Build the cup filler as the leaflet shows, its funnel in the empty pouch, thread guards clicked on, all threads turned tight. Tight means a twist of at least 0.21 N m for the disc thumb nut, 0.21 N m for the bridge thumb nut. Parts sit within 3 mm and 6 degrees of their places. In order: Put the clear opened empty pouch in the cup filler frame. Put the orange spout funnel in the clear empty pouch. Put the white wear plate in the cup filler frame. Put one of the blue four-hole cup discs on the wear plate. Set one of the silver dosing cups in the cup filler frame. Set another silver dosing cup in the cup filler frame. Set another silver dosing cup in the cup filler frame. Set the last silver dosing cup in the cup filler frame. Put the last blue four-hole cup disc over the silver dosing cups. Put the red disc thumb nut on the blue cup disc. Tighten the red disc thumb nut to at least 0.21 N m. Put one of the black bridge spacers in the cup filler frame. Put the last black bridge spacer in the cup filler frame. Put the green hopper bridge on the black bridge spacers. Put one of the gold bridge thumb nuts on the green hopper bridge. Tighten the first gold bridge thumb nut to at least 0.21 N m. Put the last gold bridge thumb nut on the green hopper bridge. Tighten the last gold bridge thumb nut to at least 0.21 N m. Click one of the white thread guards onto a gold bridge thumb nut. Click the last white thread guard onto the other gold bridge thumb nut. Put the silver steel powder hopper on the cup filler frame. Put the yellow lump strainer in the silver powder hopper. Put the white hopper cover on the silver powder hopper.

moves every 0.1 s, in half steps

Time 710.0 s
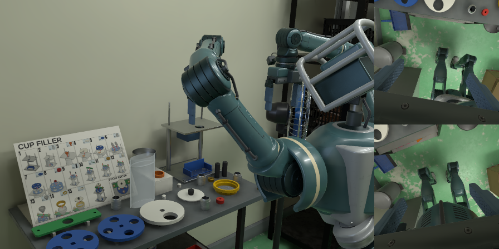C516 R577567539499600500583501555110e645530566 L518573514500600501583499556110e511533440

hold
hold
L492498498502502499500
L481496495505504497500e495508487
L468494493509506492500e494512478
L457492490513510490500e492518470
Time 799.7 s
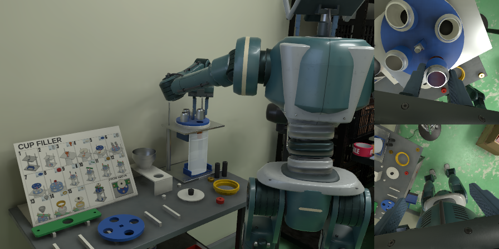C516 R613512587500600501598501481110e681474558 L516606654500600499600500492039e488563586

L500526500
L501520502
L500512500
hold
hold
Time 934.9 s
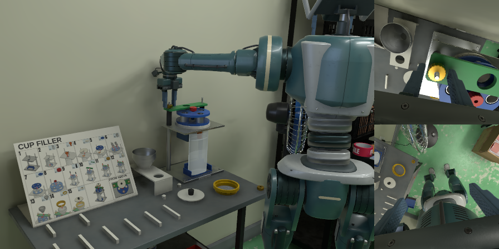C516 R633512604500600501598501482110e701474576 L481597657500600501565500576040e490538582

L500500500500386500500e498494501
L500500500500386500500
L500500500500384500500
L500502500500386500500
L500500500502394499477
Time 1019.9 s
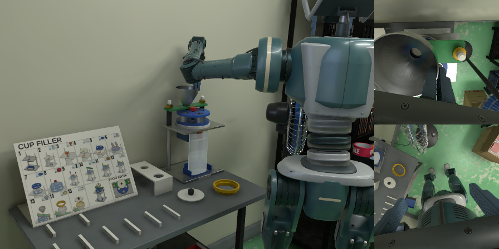C516 R633512604500600500598501482110e701474576 L512583678500600499590500543004e506549607

L500516500
hold
hold
hold
L502500499500500500522
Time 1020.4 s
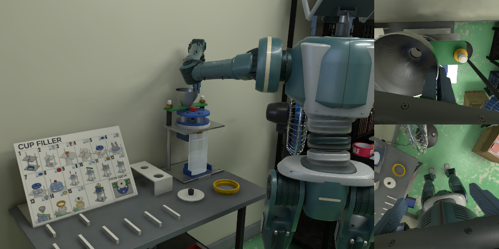C516 R633512604500600501598501482110e701474576 L512585678501600500590500543004e506550606

hold
hold
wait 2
L500500500
hold
hold
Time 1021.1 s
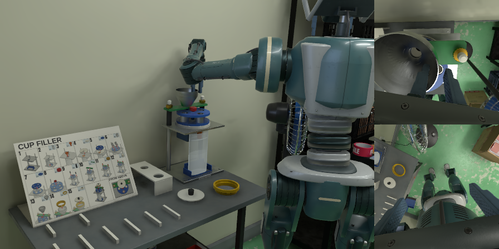C516 R633512604500600501598501482110e701474576 L512585678500600500590500543026e506550606

L500482500
L502462499500500500497
L516454491
L536462478e487480489
L560482459e474478474
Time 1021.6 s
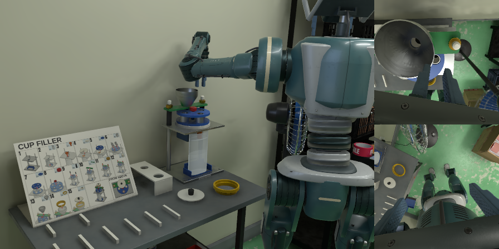C516 R633512604500600500598501482110e701474576 L517576675500600500590500543023e505547606

L578506442500502500500e470494464
L578538435500504500500e472506463
L570564433499504498500e473512460
L558582435499506498500
L547592437499508498500
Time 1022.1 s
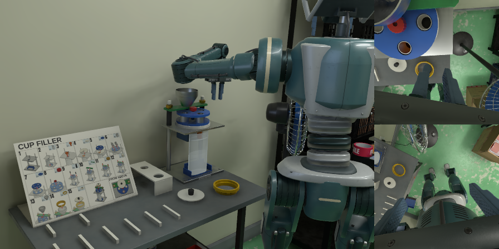C516 R633512604499600500598501482110e701475576 L535588660499600500592500540023e498548596

L541600438499510498500
L537600440499510498500
L534600442500512500500
L531600441500514500500
L531600441499514498500
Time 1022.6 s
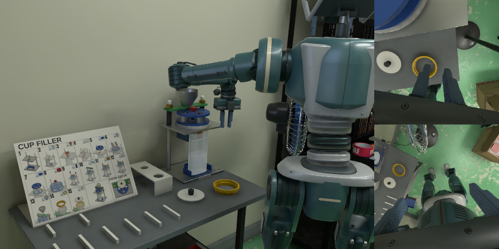C516 R633512604500600500598501482110e701475576 L545618642499600500596501529023e494552588

L531600441500516500500
L530600439500516500500
L530598439500516500500
L530598439500516500500
L532598438500514500500
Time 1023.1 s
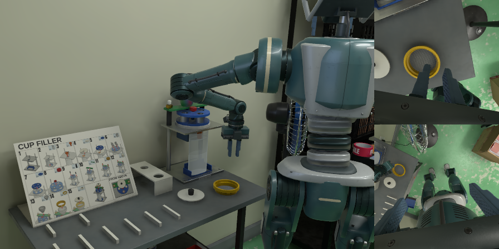C516 R633512604500600501598501482110e701475576 L553646625499600500599501514023e496561586

L529586445502512499500
L524578450500510500500
L519556464500506500500
L511536475
L505516488
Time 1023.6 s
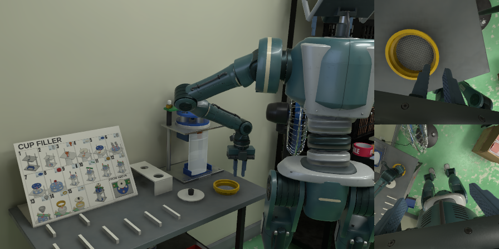C516 R633512604500600501598501482110e701475576 L558662615499600501600501508023e500571585

L503506496
hold
hold
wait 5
L498514501500502500500
L498530501
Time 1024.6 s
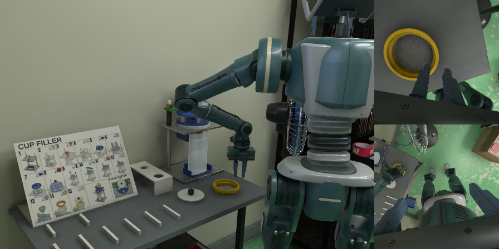C516 R633512604500600501598501482110e701475576 L558664615499600501600501507023e501572584

L500538500
L500538500
L500532500
L500524500
L502512499
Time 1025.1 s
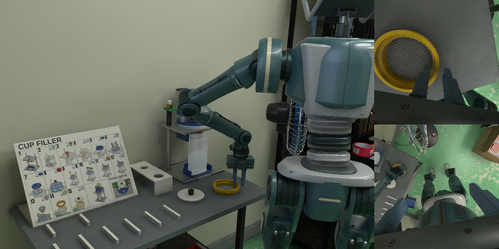C516 R633512604500600501598501482110e701475576 L558673615499600500600501507023e504577584

hold
hold
L500500500499500498477
hold
L498500501500500500500
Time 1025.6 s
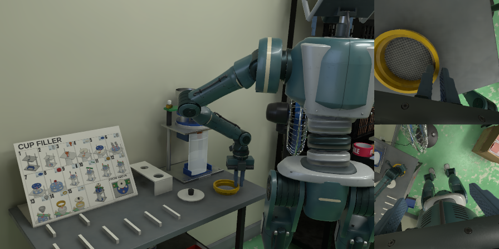C516 R633512604500600501598501482110e701475576 L558673615499600500600501507009e504577584

hold
hold
hold
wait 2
L501482502
L500462504
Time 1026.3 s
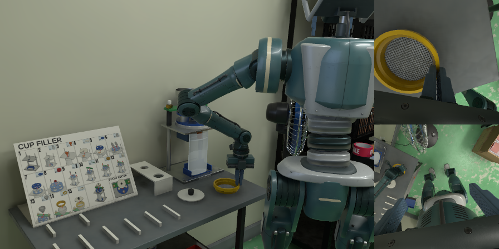C516 R633512604500600501598501482110e701475576 L558670615499600500600501507004e503576584

L499442514
L502426524
L503408537
L500396546500498500500
L500390548
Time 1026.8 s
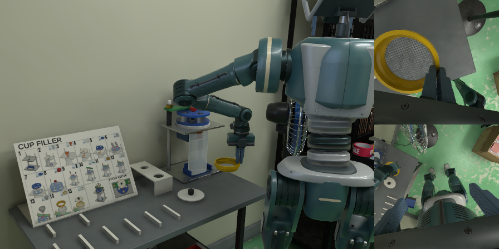C516 R633512604500600501598501482110e701475576 L559647624500600501600500508004e499567587

L501388550500498500500
L499388551
L497390552498498501500
L495392553e503468526
L494394554500496500500
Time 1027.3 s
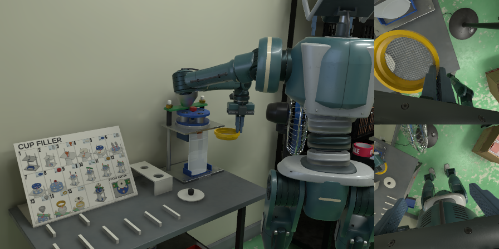C516 R633512604500600501598500482110e701475576 L558616638500600500600500510004e498558592

L488392557
L486394556500496500500
L482394561
L477398561500498500500
L466402563500496500500e517468534
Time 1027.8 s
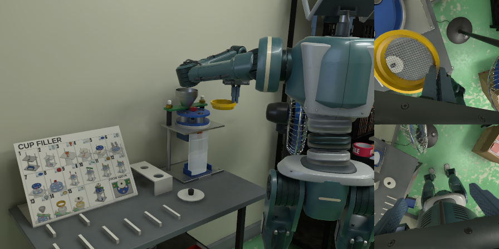C516 R633512604500600501598501482110e701474576 L553587654501600500599499513004e502552601

L456408564501496502500e513448532
L440420564501496502500e508446523
L424434561e501448511
L405456556500498500500e499464503
L396478547501498502500e496480497
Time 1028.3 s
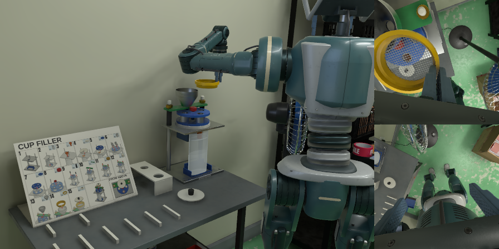C516 R633512604500600501598501482110e701474576 L533569670501600499599499516004e504540606

L395502538501498502500
L405514526501498502500
L426516516501498502500
L454514508
L477508504
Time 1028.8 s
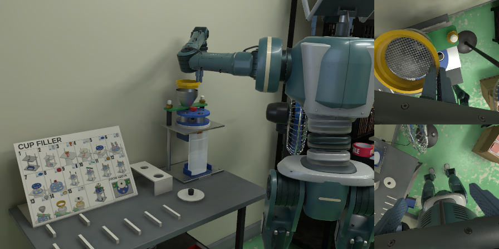C516 R633512604500600501598501482110e701474576 L513572675501600500599499517004e503539604

L492504502
hold
hold
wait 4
L502500499
hold
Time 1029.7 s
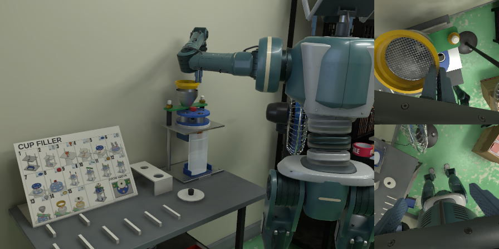C516 R633512604500600501598501482110e701474576 L513572675500600500599500517004e503539604

hold
hold
L498508501
L497518499501500502500
L499522498
L500522500
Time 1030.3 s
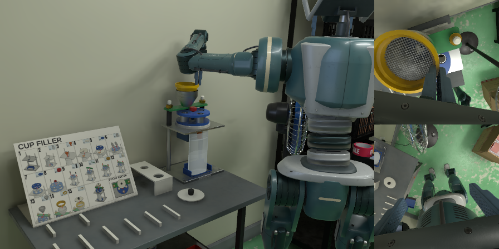C516 R633512604500600501598501482110e701474576 L513575675500600500599500517004e502540603

L501522502
L500518500
L500510500
hold
hold
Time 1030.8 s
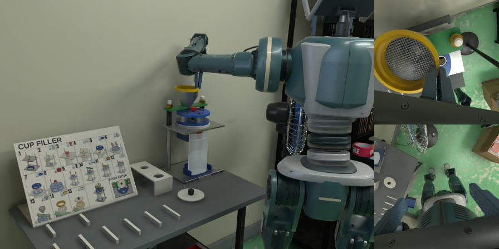C516 R633512604500600501598501482110e701474576 L513579675500600500599500517004e502541603

L500502500498500501520
hold
hold
hold
hold
hold
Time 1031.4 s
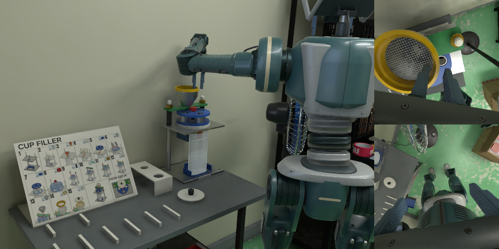C516 R633512604500600501598501482110e701474576 L513579675499600499599501517024e502541603

hold
hold
L501482497502500499500
L500464488502500499520
L499460457
L499468425500502500500
